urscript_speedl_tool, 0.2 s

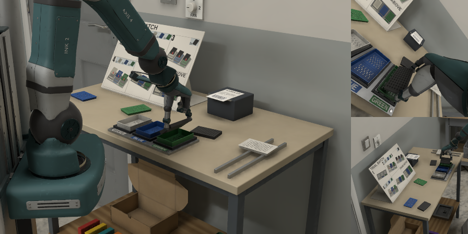R 9 505 1309, 0 100 0, 68 0 73, 58, tips 15 -2 125, 15 96 126, 6 45 63. Base. Camera 581, 0 35 94, 100 0 0

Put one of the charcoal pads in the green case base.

speedl(in_tool([0.003, -0.003, 0.066, 0.00, 0.00, 0.00]), a=5)
rq_move(142)
set_thumb([0.000, 0.000, 0.000])
set_index([0.000, 0.000, 0.000])
set_middle([0.000, 0.000, 0.000])
set_base([0.000, 0.000, 0.00])
